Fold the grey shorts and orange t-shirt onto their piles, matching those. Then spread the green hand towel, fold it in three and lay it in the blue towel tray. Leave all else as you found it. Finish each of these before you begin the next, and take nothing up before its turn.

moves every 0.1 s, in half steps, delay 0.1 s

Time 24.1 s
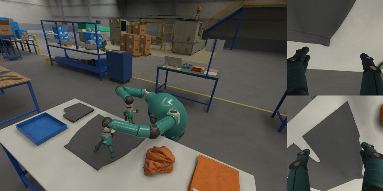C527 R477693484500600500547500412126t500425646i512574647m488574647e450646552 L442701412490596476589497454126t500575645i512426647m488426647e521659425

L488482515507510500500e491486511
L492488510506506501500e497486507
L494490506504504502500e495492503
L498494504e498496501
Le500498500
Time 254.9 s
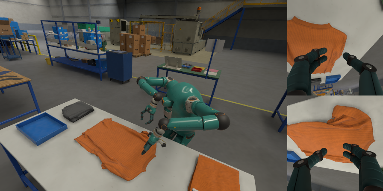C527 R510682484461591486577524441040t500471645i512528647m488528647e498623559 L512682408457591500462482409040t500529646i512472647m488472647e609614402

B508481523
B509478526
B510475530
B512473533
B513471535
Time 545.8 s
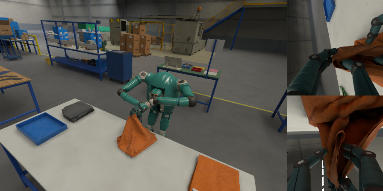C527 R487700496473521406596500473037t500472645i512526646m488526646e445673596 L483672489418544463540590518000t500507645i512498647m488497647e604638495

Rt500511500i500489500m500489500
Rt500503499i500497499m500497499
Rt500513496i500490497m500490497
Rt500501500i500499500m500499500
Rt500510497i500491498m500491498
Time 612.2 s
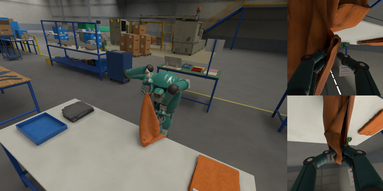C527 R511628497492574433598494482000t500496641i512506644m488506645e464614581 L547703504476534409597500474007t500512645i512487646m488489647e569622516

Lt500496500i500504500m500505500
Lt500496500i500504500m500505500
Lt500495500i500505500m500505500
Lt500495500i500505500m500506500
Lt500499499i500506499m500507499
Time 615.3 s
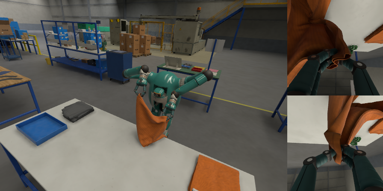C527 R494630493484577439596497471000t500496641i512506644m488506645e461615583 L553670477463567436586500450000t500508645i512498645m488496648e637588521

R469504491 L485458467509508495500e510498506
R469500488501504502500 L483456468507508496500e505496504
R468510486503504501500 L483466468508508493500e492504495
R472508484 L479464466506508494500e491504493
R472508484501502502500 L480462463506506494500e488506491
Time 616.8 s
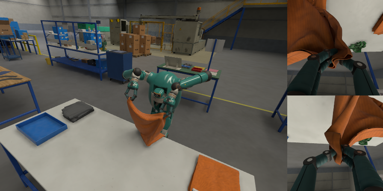C527 R477635485478579442594500465000t500496641i512506644m488506645e462617582 L543650458461579452578500437000t500508645i512499645m488496648e631590518

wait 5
R500494500 L499488498497500499500
R499486503498500501500 L498476497496500500500
R499476505495498503500 L498462497494502501500
R498470508494498506500 L500454496492502502500
R498462508492498507500 L500444496490502503500
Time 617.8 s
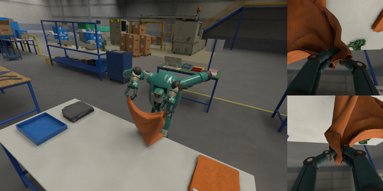C527 R477631486478577440594501466000t500496641i512506644m488506645e461615583 L542643457460577450577499436000t500508645i512499645m488496648e632588519

R499458510492496507500 L497440495490504503500e505484513
R497458511492496507500 L497436495490504503500
R497456511491496505500 L498438497490504503500
R497458511491496505500 L501440497490502503500
R497452511492498507500 L500436500489502504500
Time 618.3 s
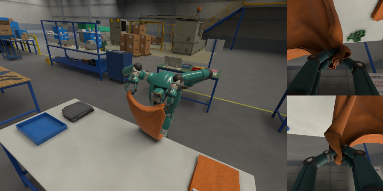C527 R476620489475571434595504469000t500496641i512506644m488506645e459611586 L542627456456571445575495434000t500508645i512499645m488496648e634585522

R498452513491498508500e496474516 L500436500489504504500e508486514
R498452513489498509500 L501436502487504505500
R498452515487498510500 L500436504485502506500
R498452515487498510500 L500438504485502506500
R499450514487500510500 L500438504485502506500
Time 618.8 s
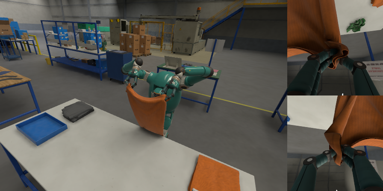C527 R476606492471562427595509470000t500496641i512506644m488506645e458605591 L541610456451562438574491433000t500508645i512498645m488496648e637582525

R500448516486500511500 L501438506484502508500
R499448517486500511500 L502438508484504508500
R499446517485500509500 L501436509484504508500
R500444516486498508500 L502438508484502508500
R500444516487498510500 L502438508484502508500
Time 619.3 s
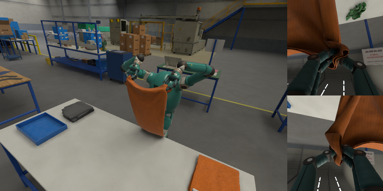C527 R475592496466549419594513469000t500496641i512506644m488506644e457601595 L541592458446548431573486433000t500508645i512498645m488496648e640581528

R502444515486500511500 L502438508484502508500
R503444512486500511500 L503440510484502508500e505502501
R503442512487498513500e502480515 L503438512484502508500e505506497
R501440513487498513500 L502440511482502506500
R502436515486498511500 L504436511482502506500
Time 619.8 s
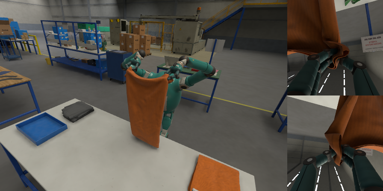C527 R476576500463534414593519468000t500496641i512506644m488506644e457595599 L542575460442534426572480434000t500508645i512498645m488496648e642581528

R502444511486498511500 L504444511485502506500e504504500
R502444511487498513500 L505444513485502506500e502506496
R501450509490500511500 L505452509485500506500e504500502
R502458508491500508500 L503460510487500505500e503496505
R501470506493498504500 L502472508492500502500
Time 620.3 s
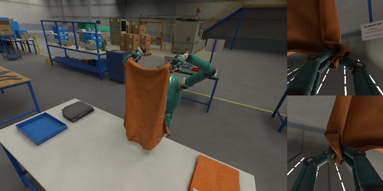C527 R476560502461520410591525466000t500496641i512506644m488506644e458592600 L543560463439520423573475436000t500508645i512498645m488496648e643581529

R500484504 L500486504
R500496500498500501500 L498494501498500501500
hold
R500502500
hold
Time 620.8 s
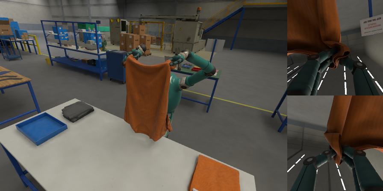C527 R476558503462518409591525467000t500496641i512506644m488506644e458591601 L543557464439517423573474437000t500508645i512498645m488496648e642581529

hold
R500500500
hold
hold
hold
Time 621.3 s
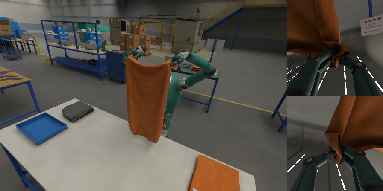C527 R476558503462518409591525467000t500496641i512506644m488506644e458591601 L543557464439517423573474437000t500508645i512498645m488496648e642581529

hold
hold
hold
hold
hold
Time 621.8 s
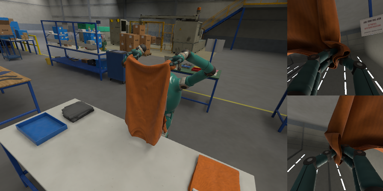C527 R476558503462518409591525467000t500496641i512506644m488506644e458591601 L543557464439517423573474437000t500508645i512498645m488496648e642581529

hold
hold
hold
hold
hold
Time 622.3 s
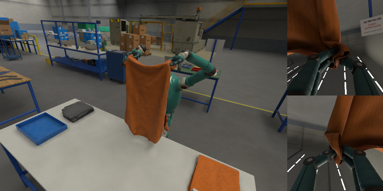C527 R476558503462518409591525467000t500496641i512506644m488506644e458591601 L543557464439517423573474437000t500508645i512498645m488496648e642581529

hold
hold
hold
hold
hold
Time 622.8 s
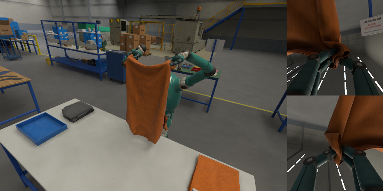C527 R476558503462518409591525467000t500496641i512506644m488506644e458591601 L543557464439517423573474437000t500508645i512498645m488496648e642581529

hold
hold
hold
hold
hold
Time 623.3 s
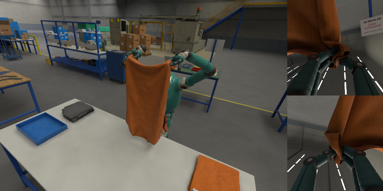C527 R476558503462518409591525467000t500496641i512506644m488506644e458591601 L543557464439517423573474437000t500508645i512498645m488496648e642581529

hold
hold
hold
hold
hold
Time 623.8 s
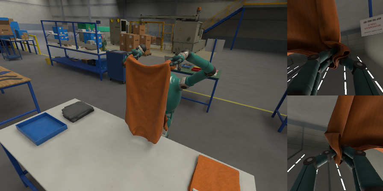C527 R476558503462518409591525467000t500496641i512506644m488506644e458591601 L543557464439517423573474437000t500508645i512498645m488496648e642581529

hold
hold
hold
hold
hold
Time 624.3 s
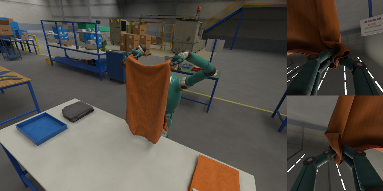C527 R476558503462518409591525467000t500496641i512506644m488506644e458591601 L543557464439517423573474437000t500508645i512498645m488496648e642581529

hold
hold
hold
hold
R502498499499500494500 L500500500505500504500
R502498499496502489500 L498500501508500509500
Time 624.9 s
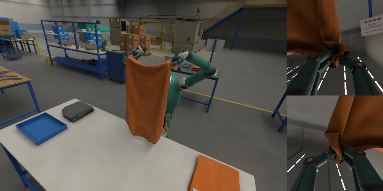C527 R476557503462518409591524466000t500496641i512506644m488506644e459591600 L543557464439518423573476436000t500508645i512498645m488496648e642581529

R503500498494502482500 L497500502514498515500
R506500499493504476500 L497500502517498518500
R506500499490504471500 L495500503521498523500
R508500498488504468500 L495500503523496526500
R507500496488504468500 L493500504524496525500
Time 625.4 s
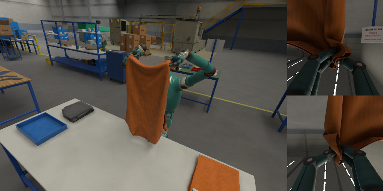C527 R478558502463519409593499462000t500496641i512506644m488506644e459593598 L542558465437519424577501436000t500508645i512498645m488496648e642581528

R507498496489504467500i500481490 L493498504524496525500
R507498496489504467500 L493500504523496526500e497496502
R510500497489504467500e504502495 L493500504523496526500e498496504
R510500497489504469500t500520487 L491500505524498525500
R508496498489504469500 L492498507524498525500
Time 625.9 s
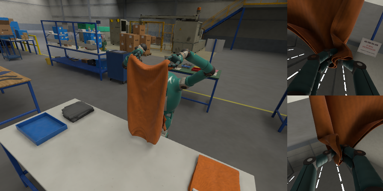C527 R480557501466521408586467461000t500496641i512506644m488505644e461594596 L540558466435521427575533443000t500508645i512498645m488496648e640581528

R509500495489504467500 L491500505524496525500
R509500495491504466500 L491500505525494522500
R509500495491506466500 L491500505525494522500
R509500495492506467500 L491498505526494524500
R510500494492506467500 L491500505526494524500
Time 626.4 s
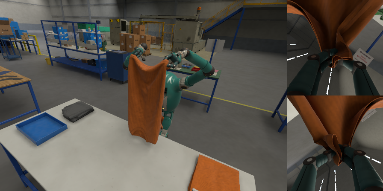C527 R483557500469523408569439461000t500496641i512506644m488505644e463595592 L537558467434523428567561458000t500508645i512498645m488497648e638581527

R510500494491506466500 L490500506525496522500e495494503
R510500494491506466500 L490500506525496522500
R510498494492506467500 L491498508524494525500
R508500493491506470500 L490502506522494522500
R509500495492504475500t500520488 L491498505520496518500
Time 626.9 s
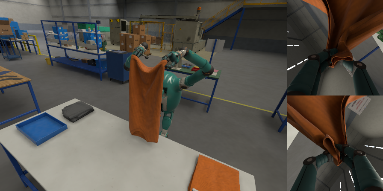C527 R485557498471525408545418463000t500496641i512506644m488505644e466596589 L534558469433525430553582478000t500508645i512498645m488497648e637580527

R507500496495504480500 L493498504518498515500
R505498497495502484500 L495498503512498512500
R504498500
hold
R500500500500500500500
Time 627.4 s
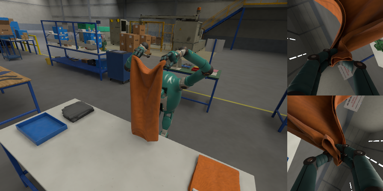C527 R487557498472526407534413466000t500496641i512506645m488505644e467597588 L533557470432526432546588486000t500508645i512498645m488497648e636580527

R500500500
hold
hold
hold
hold
